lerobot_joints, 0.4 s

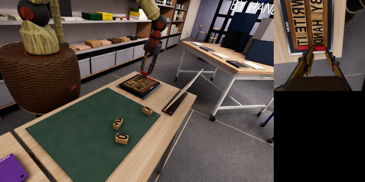R joints -21 26 29 81 6 49 123, 580 241 66, -11 4 -99, -95 27 12, 41. Torso joints 255. Base. Camera 745 -567 411, -21 82 -53, 94 32 12
{"j1.pos": -21.5, "j2.pos": 25.7, "j3.pos": 29.4, "j4.pos": 81.4, "j5.pos": 6.0, "j6.pos": 48.6, "j7.pos": 123.4, "grip.pos": 31, "t1.pos": 254.6, "forward.pos": 0.0, "left.pos": 0.0, "turn_left.pos": 0.0}

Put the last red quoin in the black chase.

{"j1.pos": -21.3, "j2.pos": 26.2, "j3.pos": 29.9, "j4.pos": 81.4, "j5.pos": 6.0, "j6.pos": 47.6, "j7.pos": 123.6, "grip.pos": 28, "t1.pos": 254.6, "forward.pos": 0.0, "left.pos": 0.0, "turn_left.pos": 0.0}
